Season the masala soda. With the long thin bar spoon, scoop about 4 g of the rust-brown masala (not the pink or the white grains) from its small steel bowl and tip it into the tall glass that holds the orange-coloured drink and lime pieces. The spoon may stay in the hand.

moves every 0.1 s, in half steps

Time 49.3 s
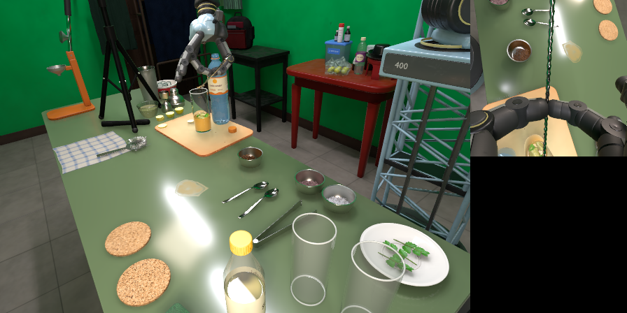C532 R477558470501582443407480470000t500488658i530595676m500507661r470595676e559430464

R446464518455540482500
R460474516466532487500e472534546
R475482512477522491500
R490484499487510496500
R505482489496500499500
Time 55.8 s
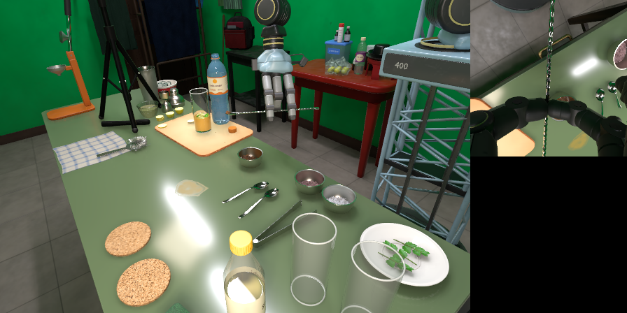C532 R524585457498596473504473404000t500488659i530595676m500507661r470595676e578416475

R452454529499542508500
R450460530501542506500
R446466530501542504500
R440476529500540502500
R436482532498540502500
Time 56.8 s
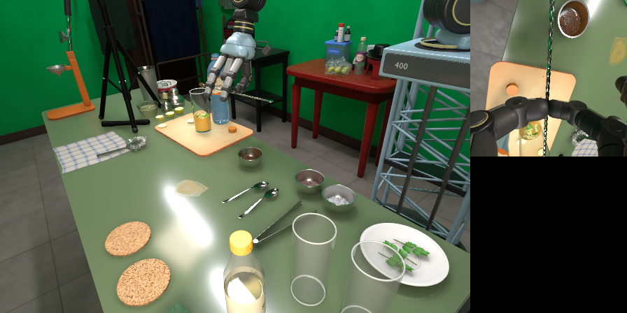C532 R494575473480596481443473423000t500488659i530595676m500507661r470595676e577416470

R477500511500512500500
hold
R498500500
hold
hold
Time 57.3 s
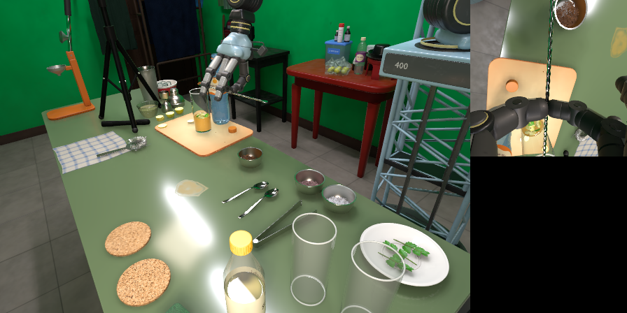C532 R492576474479596482440473425000t500488659i530595676m500507661r470595676e576417470

hold
R497492496495504495500e496500488
R491482491488510488500
R478468485476520477500
R469456484467526470500
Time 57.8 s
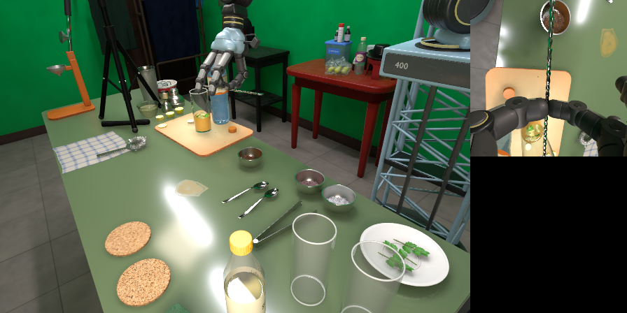C532 R490571472487595472430472435000t500488659i530595676m500507661r470595676e574418468

R460450486461532465500
R452450489457536466500
R447452498455540468500
R444454506454542474500m500477481
R443458512454542478500
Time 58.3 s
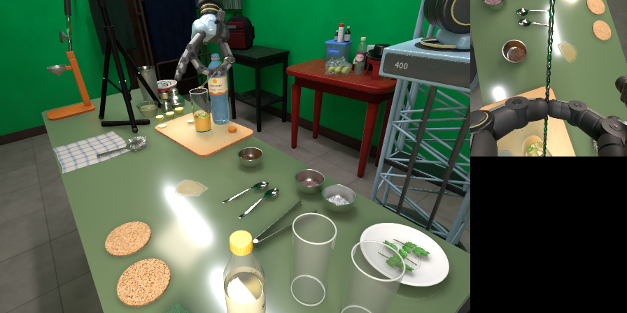C532 R477558470496581441407476473000t500488659i530595676m500507661r470595676e564427476

R448464518457540482500
R460474518466532487500
R474482514477522491500
R490482499
R504482485496500499500
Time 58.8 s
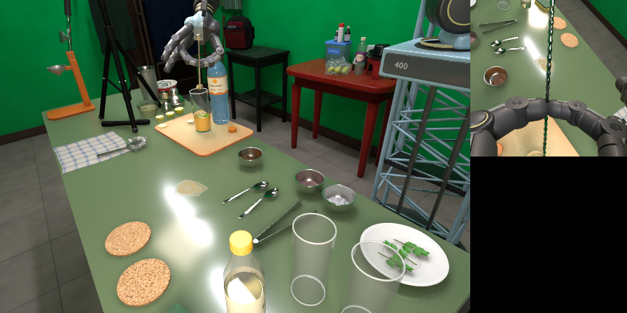C532 R470552472490567427402481497000t500488659i530595676m500507661r470595676e560433486

R529478463498490500500
R554480444498482500500
R582494425498474500500
R603514414498466498500e515478467
R609536415495456497500e499494468
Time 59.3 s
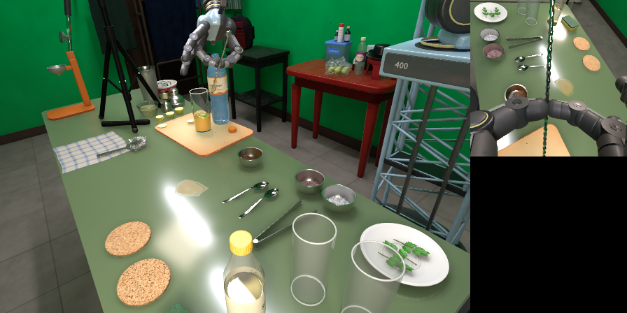C532 R489551454506566425405481476000t500488659i530595676m500507661r470595676e565427480

R608554420495450497500
R603566428497446496500
R599572433497446496500
R594574436497448494500
R586572439497450494500
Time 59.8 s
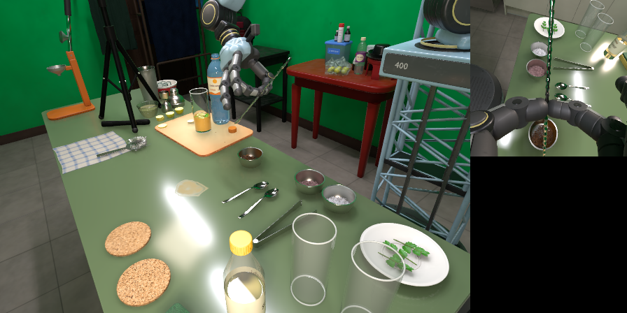C532 R515568437541563433424482437000t500488659i530595676m500507661r470595676e558432474

R575562443497460496500
R561552449500470498500
R543536461500482500500
R525522476502490502500
R513510490
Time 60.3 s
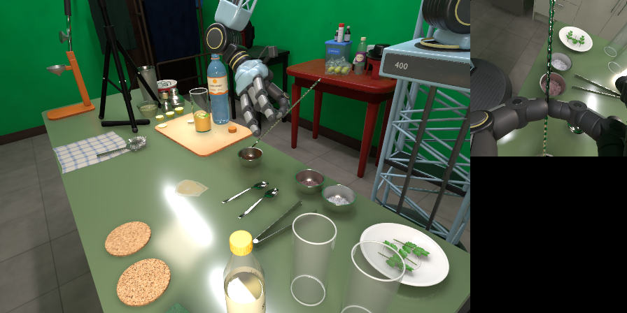C532 R527578426553562443438482423000t500488659i530595676m500507661r470595676e552437467

R505502495500498500500
R500500500
hold
hold
hold
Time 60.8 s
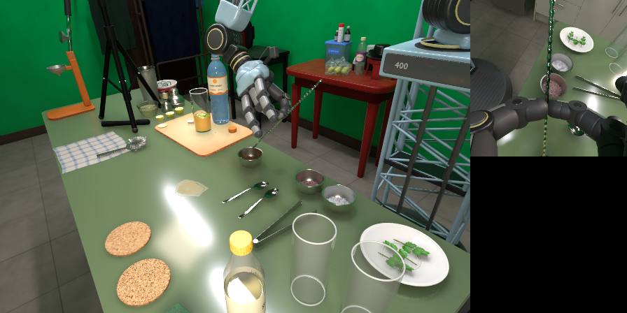C532 R527578426554562443439482423000t500488659i530595676m500507661r470595676e552437467

hold
hold
R498522498502498498500
R494546499503496495500
R492558499501496494500
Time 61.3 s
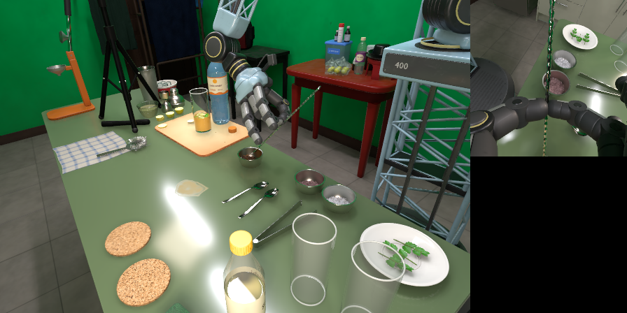C532 R527584426556561445440485422000t500488659i530595676m500507661r470595676e548441466

R494554501502498500500
R504544499506500513500e494506485
R509536495512500527500e519472475
R511530494515500532500
R508528499516500530500
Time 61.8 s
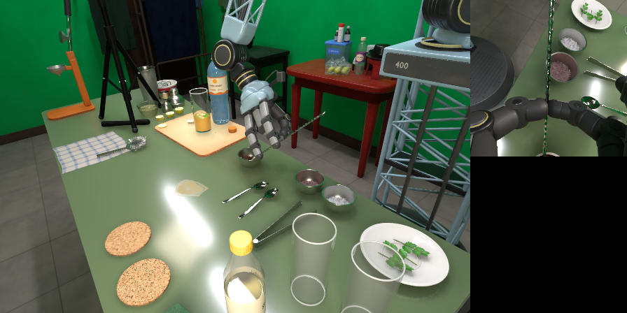C532 R528595426546574450443481420000t500488659i530595676m500507661r470595676e547442463

R502526502514500526500
R504524497512500527500
R513524494514500530500
R521526489517500534500
R526528486517500536500
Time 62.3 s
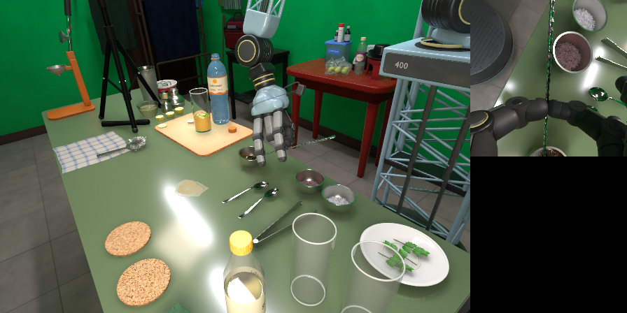C532 R530603424524589461448478417000t500488659i530595676m500507661r470595676e554434459

R525526488517500536500
R519524493517500532500
R512518496514500526500
R504510499509500517500
R496500503
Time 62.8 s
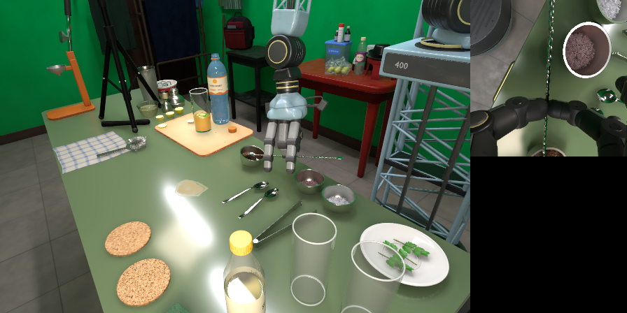C532 R533607423503596472453476415000t500488659i530595676m500507661r470595676e558430460

R494496503500500502500
R492496501
R496494503503500504500
R502492500503500508500
R506494497503500508500
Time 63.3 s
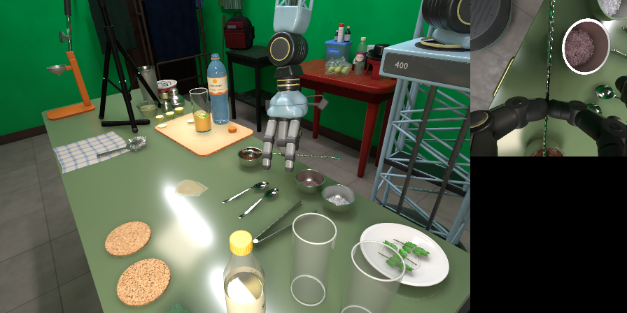C532 R532606423500596473454476414000t500488659i530595676m500507661r470595676e560429461

R506496497
R506494497503500504500
R508490497503500508500
R508482501503500510500
R503476506505502509500
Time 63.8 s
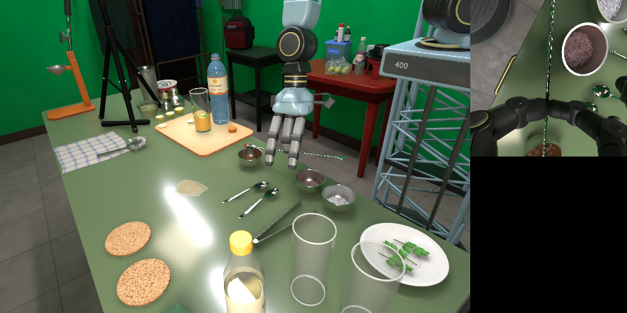C532 R533603423494597476455476414000t500488659i530595676m500507661r470595676e563426463

R488466514505502507500
R477458524503502508500
R464450542503504506500
R455448555503506506500
R448446558503508506500e547468477
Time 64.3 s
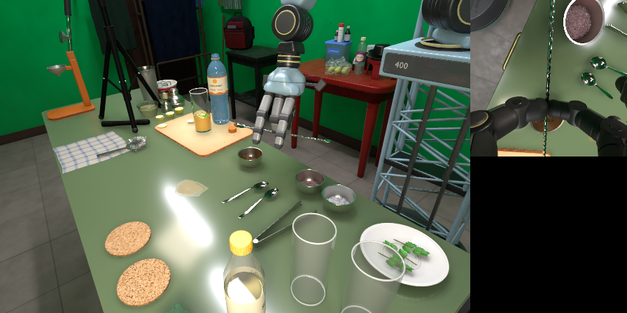C532 R525591433487597479454475415000t500488659i530595676m500507661r470595676e574418460

R446448562505508505500e542474480
R445448567505510505500e536478487
R445452569505510505500e530484496
R445458569503510506500e520490499
R445464569503508506500e510494503
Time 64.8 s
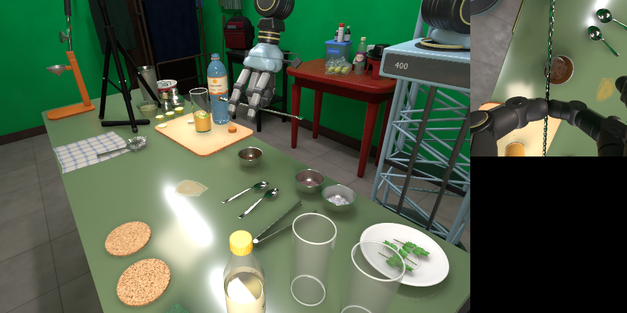C532 R511579451481597483448475418000t500488659i530595676m500507661r470595676e582412458

R445472569503508504500e497500507
R445480569502508502500e486508512
R445490567500508500500
R447496564500510498500
R455500555500508498500
